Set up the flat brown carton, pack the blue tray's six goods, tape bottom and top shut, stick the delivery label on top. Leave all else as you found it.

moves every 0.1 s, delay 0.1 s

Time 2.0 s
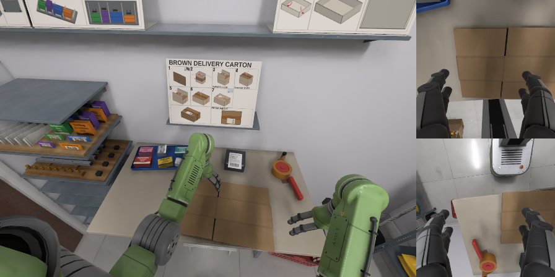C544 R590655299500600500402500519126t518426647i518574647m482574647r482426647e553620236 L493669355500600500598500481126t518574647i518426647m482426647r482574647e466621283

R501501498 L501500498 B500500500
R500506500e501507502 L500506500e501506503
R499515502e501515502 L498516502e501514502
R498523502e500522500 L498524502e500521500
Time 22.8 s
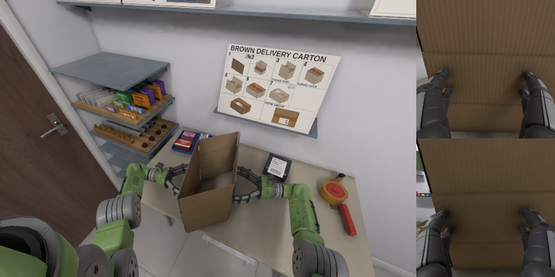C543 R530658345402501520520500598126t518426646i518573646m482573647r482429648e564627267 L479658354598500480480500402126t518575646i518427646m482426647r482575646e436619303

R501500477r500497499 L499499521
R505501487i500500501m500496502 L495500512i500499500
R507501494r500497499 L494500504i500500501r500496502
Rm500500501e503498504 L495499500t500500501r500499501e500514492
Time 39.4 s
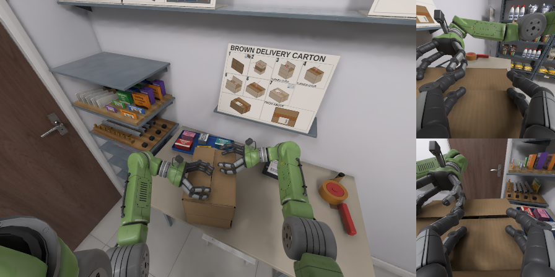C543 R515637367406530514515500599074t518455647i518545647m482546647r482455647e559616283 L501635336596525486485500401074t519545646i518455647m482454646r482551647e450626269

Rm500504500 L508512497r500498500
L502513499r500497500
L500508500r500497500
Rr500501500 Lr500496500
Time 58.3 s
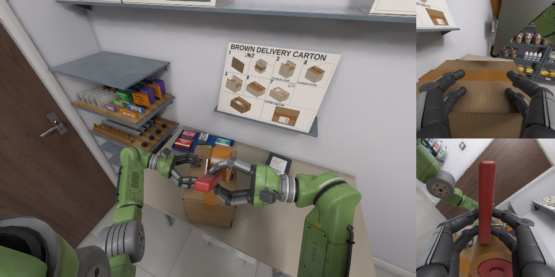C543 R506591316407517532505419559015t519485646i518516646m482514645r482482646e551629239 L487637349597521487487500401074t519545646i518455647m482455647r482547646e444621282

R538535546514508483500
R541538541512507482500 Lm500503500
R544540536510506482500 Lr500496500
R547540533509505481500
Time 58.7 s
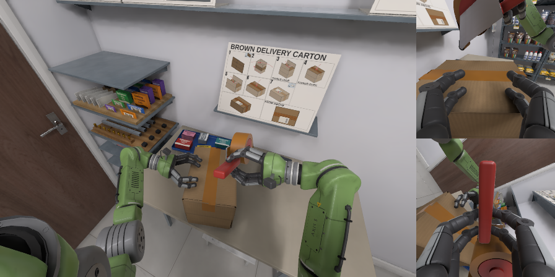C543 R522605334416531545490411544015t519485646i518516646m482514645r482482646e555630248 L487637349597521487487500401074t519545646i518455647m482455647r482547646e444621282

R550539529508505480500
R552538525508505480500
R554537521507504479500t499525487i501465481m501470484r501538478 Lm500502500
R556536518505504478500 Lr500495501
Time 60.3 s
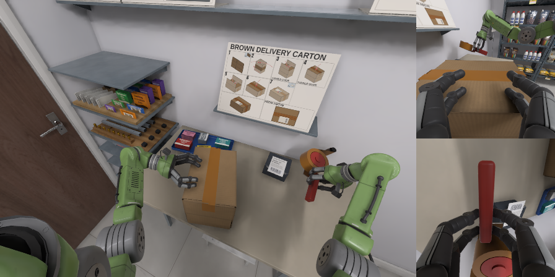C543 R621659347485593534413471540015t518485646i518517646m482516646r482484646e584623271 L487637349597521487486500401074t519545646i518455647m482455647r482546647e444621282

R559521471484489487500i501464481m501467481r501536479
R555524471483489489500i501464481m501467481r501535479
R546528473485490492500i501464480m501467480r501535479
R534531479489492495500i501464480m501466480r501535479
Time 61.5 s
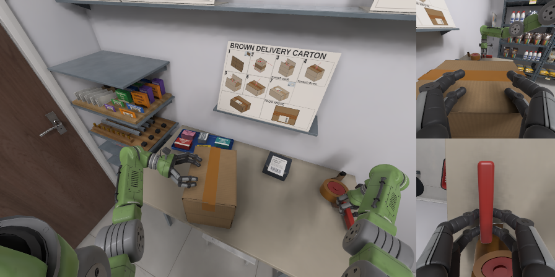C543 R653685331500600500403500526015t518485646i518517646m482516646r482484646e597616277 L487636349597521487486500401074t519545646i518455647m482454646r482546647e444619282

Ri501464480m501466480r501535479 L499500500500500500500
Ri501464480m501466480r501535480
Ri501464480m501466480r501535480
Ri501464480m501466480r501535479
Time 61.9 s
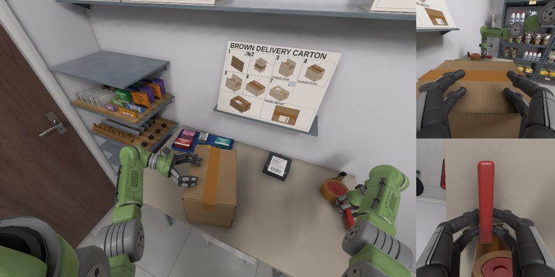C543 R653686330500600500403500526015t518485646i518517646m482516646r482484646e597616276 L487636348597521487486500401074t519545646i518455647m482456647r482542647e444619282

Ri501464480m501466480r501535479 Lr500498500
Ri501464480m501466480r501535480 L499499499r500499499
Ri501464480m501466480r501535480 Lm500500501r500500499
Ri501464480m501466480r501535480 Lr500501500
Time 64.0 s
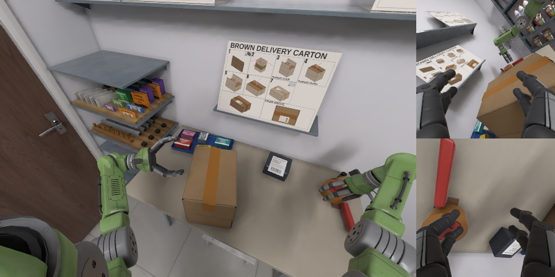C543 R628665340464592517408467481100t518441646i518558647m482558647r482442647e595613275 L469619355599487511517578440110t519563647i518438647m482437647r482563647e439625278

R450500512516484516500 L490501508537488499500
R449500511517485516500 L491504508537488501500
R449499509518485516500 L493508507537488502500
R448499507518485516500 L493512506536489504500
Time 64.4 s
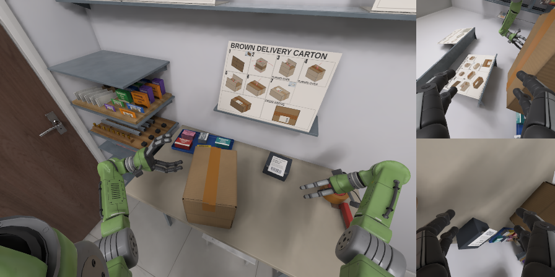C543 R607665345442577527423458453110t518437646i518563647m482563647r482438647e590618273 L466620360596479518523597491110t519563647i518438647m482437647r482563647e438629278

R447498506519485516500 L494517505536490507500
R447498505519485516500 L494521504536491509500
R446497503520486516500e486518497 L495524503536492510500e497502504
R446497502520486516500 L495525502536494512500
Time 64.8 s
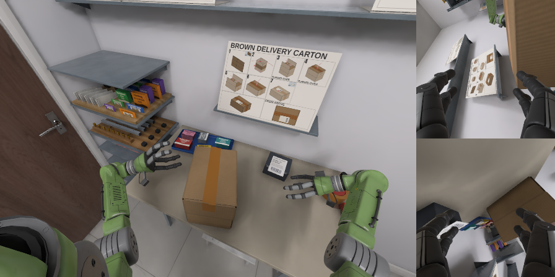C543 R585663348422554530444460427110t518437646i518563647m482563647r482438647e584624271 L464629362596479519511590543110t519563647i518438647m482437647r482563647e437631281

R446496500520487516500 L496526502536496514500
R445495499520487515500 L498528501536498515500
R444495498520488515500 L500530500535500515500
R445493499520489515500 L503529498535503514500
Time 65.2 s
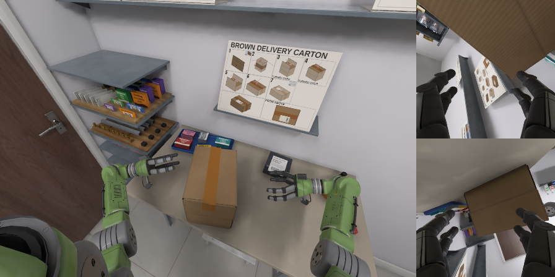C543 R562660348408529526466474409110t518437646i518563647m482563647r482438647e576630269 L463640362598489514495557582110t519563647i518438647m482437647r482563647e434631285

R445492498520491514500 L508530496535508512500
R447492497518492513500 L514529494533514509500
R450493497517493512500 L519527491531519505500
R461494498514495510500 L518520491525518502500e499478537
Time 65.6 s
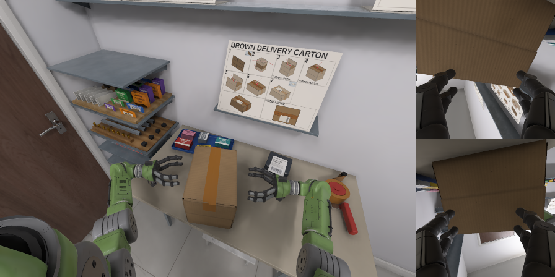C543 R540656348402506519481495402110t518437646i518563647m482563647r482438647e569635269 L468653360600498493507511599110t519563647i518438647m482437647r482563647e433629297

R480497498507497506500 L511510494513510501500
L504501497504503501500
hold
L500498497
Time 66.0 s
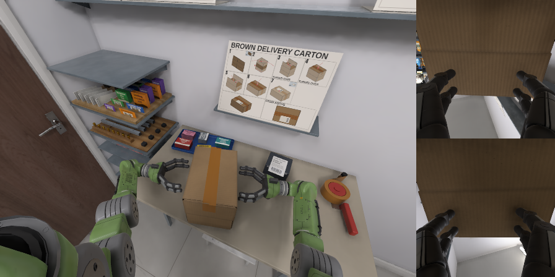C544 R535656348401500516484500401110t518437646i518563647m482563647r482438647e567635269 L471656358599500484516500599110t519563647i518438647m482437647r482563647e433625301

hold
hold
R495500500e499492502 L506499499e502491504
R491500500500501500500 L513499498500501500500e505492502
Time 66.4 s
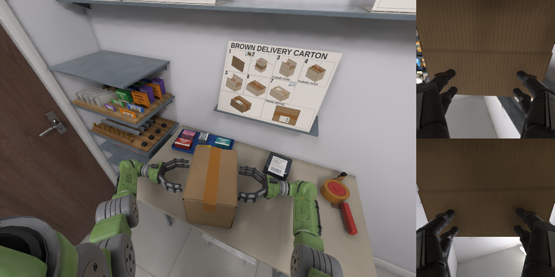C543 R535657348401500516484500401110t518437646i518563647m482563647r482438647e567635269 L472657358599500484516500599110t519563647i518438647m482437647r482563647e433625302

R489500500 L517498496e508499498
R491499498499501500500 L516498495499500501500
R497487496494500501500 L512486494493500502500
R501477492487500502500i500499500m500499500 L509476491486500502500t500501500i500502500m500502500r500498500
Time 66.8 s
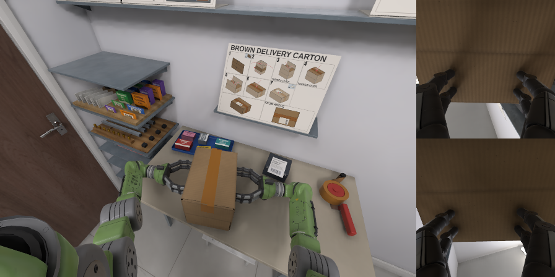C543 R532657347401500517483496402111t518437646i518564647m482564647r482437646e565636268 L477657357599500483517504598111t519563647i518437646m482436646r482563646e436627299

R503473490483500503500i500499500 L511473488483500502500t500496501i500508502m500508502r500492502
R505475487482500503500 L512475486482500502500t500493501i500513502m500513502r500488502
R506476486482500503500i500498500 L513476484482500503500t500494501i500511502m500512502r500490502
R505479486481500503500m500499500 L513478485481500503500t500498500i500507501m500508501r500494501
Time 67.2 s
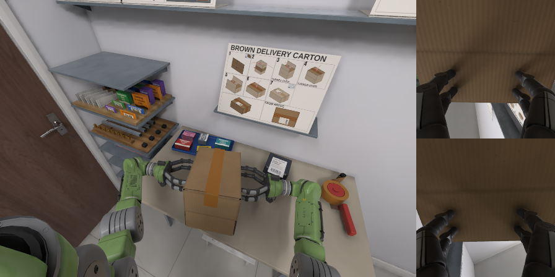C543 R535647343402501517483472406110t518437646i518563646m482563646r482436646e565636263 L480647352598500483517529594102t519558648i518440647m482439647r482558647e440627291

R502486491474500504500 L510486490474500504500t500505499i500497500m500497500r500506499
R498494496466500506500r500502501 L507494495465499505500i500495500r500507499
R496498499461500507500m500500501 L504498498461499506500m500496500r500508499
R495500500460500506500r500502501e499499500 L503499499460500506500i500496500m500497500r500507499e501489502
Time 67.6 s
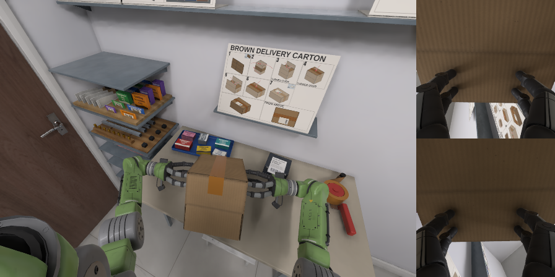C543 R537643341402500517487432428110t518437646i518563646m482563646r482436646e564635261 L482643350599500483513568573109t519563647i518438647m482437647r482562647e441625289

R495499499461499506500 L503499498460500507500i500497499r500505499
R496499499461500506500i500498501r500502501 L504499497460500507500
R497499498460500506500i500499501 L504500497460500507500
R497499499460500506500r500503501 L504500498459500507500r500501500
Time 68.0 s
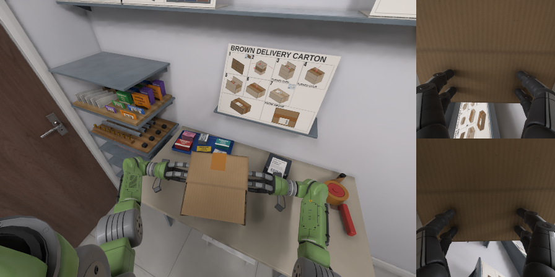C543 R537644341401500517496403476110t518437646i518563646m482563647r482436647e564635261 L482644350599499483505597524112t519563647i518435646m482435646r482566646e440621290

R496500499460499506500e499498502 L503499498460500507500i500501500m500501500r500500501e501496502
R496500499460499506500 L503499498460501507500i500502501r500498501
R496499499461500506500 L503499498460501506500m500502500r500497500e502501500
R497499499461500506500e499499500 L504499498460500506500r500496500e502505499
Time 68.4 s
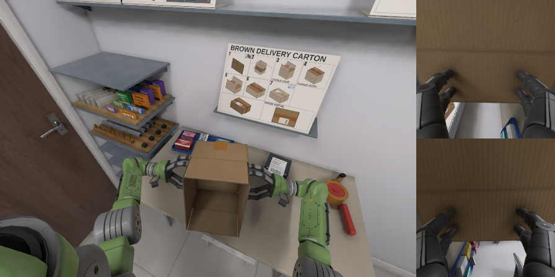C543 R537644341401500517505405532110t518437646i518563647m482563647r482436647e565634261 L482643350599499483495595468112t519564646i518435646m482435646r482567646e440619290

R497499499460500506500e499501502 L504499497460500507500r500495501e502504499
R496500499462500506500 L504500498462500507500i500502500r500495501e501501500
R496510499469500505500 L503510498469500506500m500503501e501505502
R496520499476500503500r500504500 L503521498476500505500t500499501i500503501r500495501e500508504
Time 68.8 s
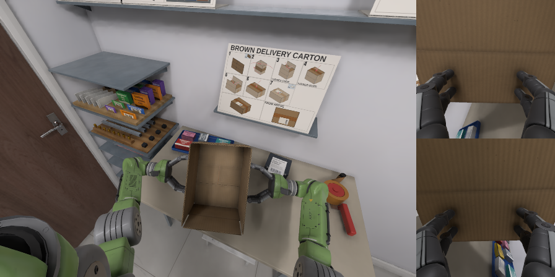C543 R537645341401500517512434575110t518437646i518563647m482563647r482436647e565633262 L482645350599500484488565425112t519564646i518435646m482435646r482565646e440620290

R497526499480500502500r500504501 L503526498480500504500i500504501r500495501
R497526500481500501500 L503526498482500505500m500504501
R497526499481500500500i500498501 L503527498482500505500m500504501r500496501
R497526499481501500500 L503527497482500506500i500504501
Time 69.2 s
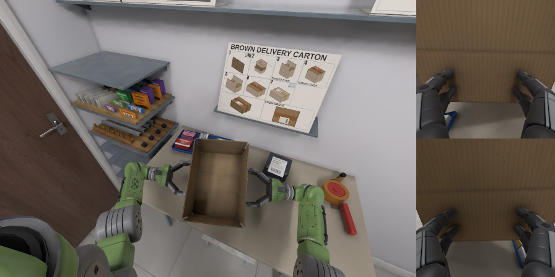C543 R537655341401502517514458590111t518437646i518564646m482563647r482438647e566633263 L482655350599501484485542410112t519564647i518436646m482436646r482561647e439621293

R497526499481501500500e505484513 L503526497482500506500t500498500i500505502r500500501e500512505
R497527499481500500500 L503526497482500506500
R497527499481500500500t500501501 L503528498482500506500m500504501r500501500
R497530499482500499500r500501500 L503530498483500507500i500506502r500502500e500508507
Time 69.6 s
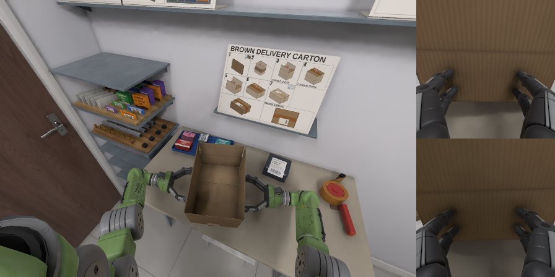C543 R537668341402504517516484597111t518437646i518564647m482563647r482439647e568631268 L481668350599504485484516403112t518563647i518435646m482439647r482561647e438626296

R497527499485500496500i500497501r500499500e502499509 L503527499487500509500i500507502m500500501e501509504
R498525499489500493500i500497500r500498499 L503525498491500510500m500498500
R498521499493500490500 L503522498496500511500m500497499r500501499
R500518498496500488500r500498499 L500518497499500513500t500499500
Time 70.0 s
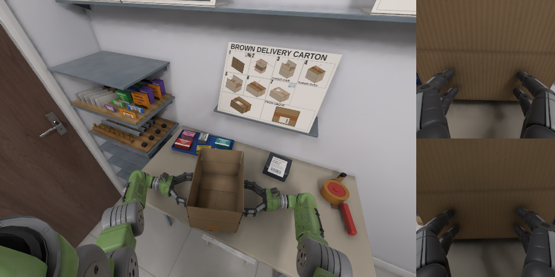C543 R537677341402514516516499599111t518436647i518563646m482563647r482438647e569629271 L481677350598513484484501401111t518563647i518436647m482438647r482563647e438628297

R512497496497500485500 L489496500502501516500i500507502
R525473495498500483500i500498501 L477473502504501518500i500507501
R527455494499500482500i500500501 L478455502505500517500i500500499
R519448495500500484500i500502500 L488448500505499515500t500501500i500496499
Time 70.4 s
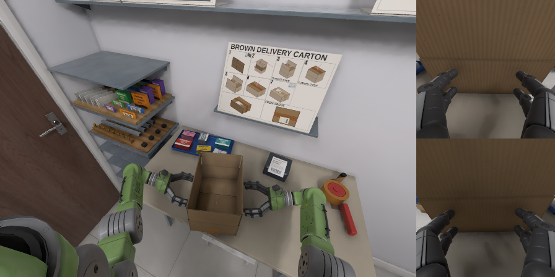C543 R545670339408536516516498599108t518437647i518561647m482563647r482437646e568626264 L474670351592536486484502401104t518562647i518442648m482437646r482563646e439624290

R512444497501500487500 L498444499505500513500i500495499
R508443498501500489500e496481493 L504443499505500512500e505484494
R506444499501500489500e498491498 L507443499505500511500e508476490
R505444499502500490500e499499501 L508443498505500510500e508471493
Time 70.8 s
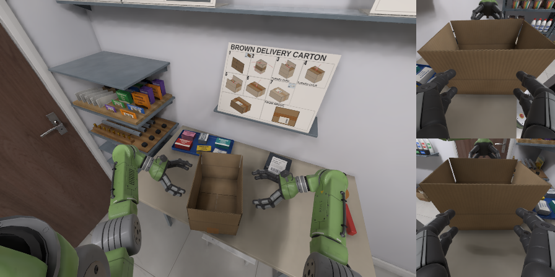C543 R549648339416551518517494598109t518437647i518563647m482563647r482437646e565620260 L475648352584553490485506401109t518563647i518438647m482437646r482563646e443617283

R505443498502500490500e501499503 L508443497505500509500e507473496
R504448497502500491500e502497506 L507448497504500509500e505481500
R502466499501499494500 L505465498503501506500e503488502
R501486500
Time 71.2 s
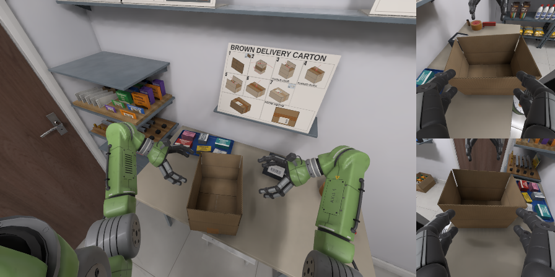C543 R551629339423561520517489598109t518437647i518563647m482563647r482437646e566618263 L477629351576564495484511402109t518563647i518438647m482437646r482563646e445608282

Re497471494
Re496474492
Re496476492
Re496476492
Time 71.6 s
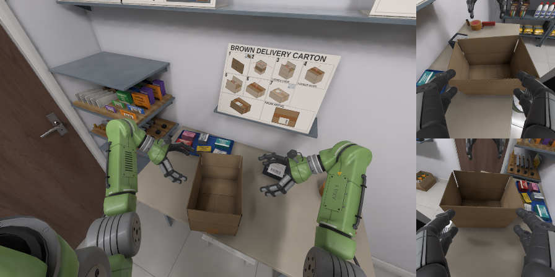C543 R551629339423561519516490598109t518437647i518563647m482563647r482437646e566618262 L477629351577564494483511402109t518563647i518438647m482437646r482563646e445608282

R500499497 L500498497
R500499497
hold
Re496475492
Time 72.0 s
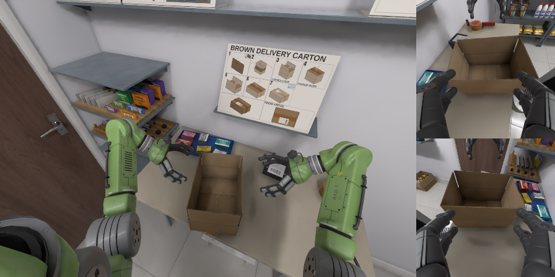C543 R551629338423561519516490598109t518437647i518563647m482563647r482437646e566618262 L477629351577564494483511402109t518563647i518438647m482437646r482563646e445608282

Re496475492
Re496475492
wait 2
B500501498
B499505493
B498512485
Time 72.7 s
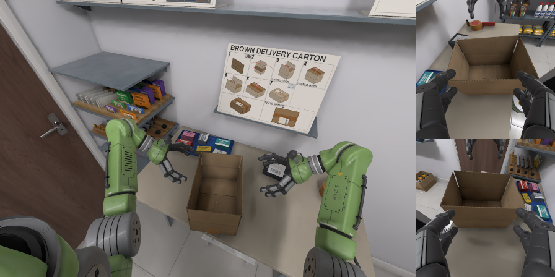C543 R551629338423561519516490598109t518437647i518563647m482563647r482437646e565618262 L477629351577564494483511402109t518563647i518438647m482437646r482563646e444608282

B497518476
B496524467
B495530459
B495537452
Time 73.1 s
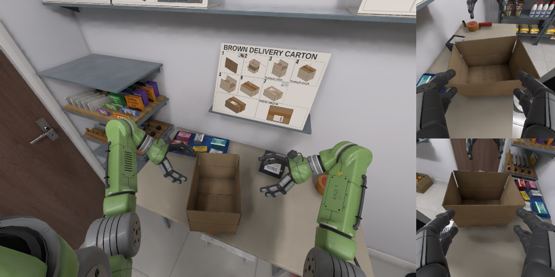C543 R551629338423561519516490598109t518437647i518563647m482563647r482437646e564618261 L477629351577564494483511402109t518563647i518438647m482437646r482563646e443608282

B495542445
B494546438
L498500500 B494550432
B494554427
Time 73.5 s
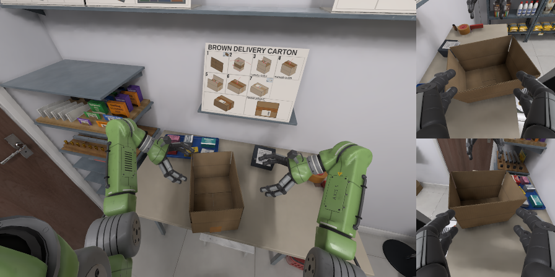C543 R551629339423561519516490598109t518437647i518563647m482563647r482437646e564618261 L477629351577564494483511402109t518563647i518438647m482437646r482563646e443608283

B494557423
B493560420
B493562417
B493564414
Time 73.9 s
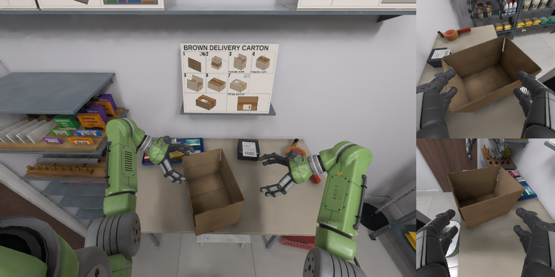C543 R551629339423561519516490598109t518437647i518563647m482563647r482437646e563618261 L477629351577564494483511402109t518563647i518438647m482437646r482563646e443608284

B493565413
B493565413
B494565413
B494563415
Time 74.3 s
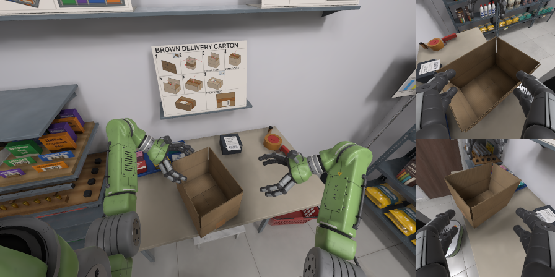C543 R551629339423561519516490598109t518437647i518563647m482563647r482437646e564618261 L477629351577564494483511402109t518563647i518438647m482437646r482563646e444608284

B493562417
R500500499 B493560420
B494557424
B494553429
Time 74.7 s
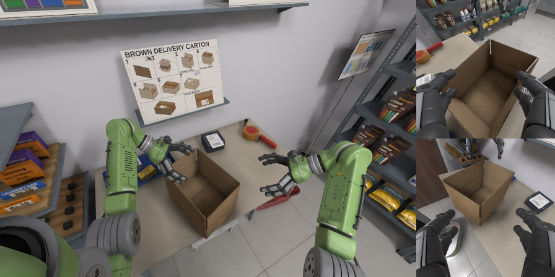C543 R551629339423561519516490598109t518437647i518563647m482563647r482437646e564618261 L477629351577564494483511402109t518563647i518438647m482437646r482563646e444608284

B494549434
B494544440
B495539447
B495534454
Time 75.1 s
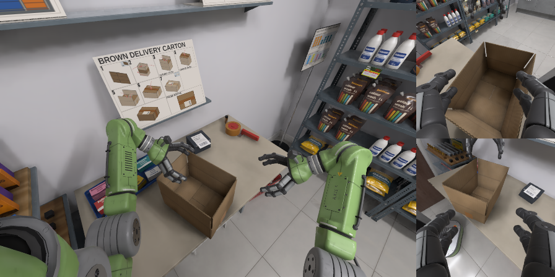C543 R551629339423561519516490598109t518437647i518563647m482563647r482437646e565618261 L477629351577564494483511402109t518563647i518438647m482437646r482563646e445608283

B496528462
B497522470
B497517478
B498510486
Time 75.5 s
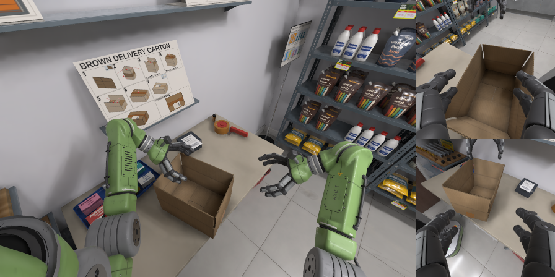C543 R551629338423561519516490598109t518437647i518563647m482563647r482437646e566618262 L477629351577564494483511402109t518563647i518438647m482437646r482563646e445608282

hold
hold
hold
hold
